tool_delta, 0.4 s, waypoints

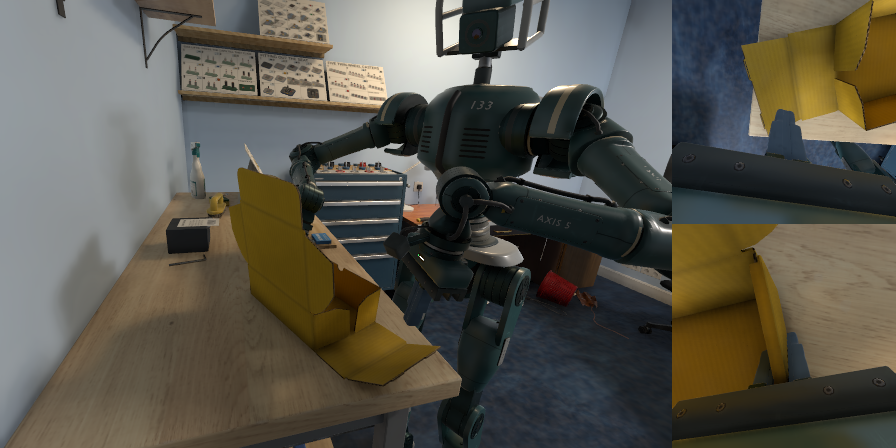R -124 365 717, -32 91 -26, -64 0 77, 10. L 136 283 450, -17 98 11, -25 -15 96, 0. Base. Camera 1267, 2 29 96, 100 -5 0

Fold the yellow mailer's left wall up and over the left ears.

R498500510500502500499 L485444530477510451501 B500500500
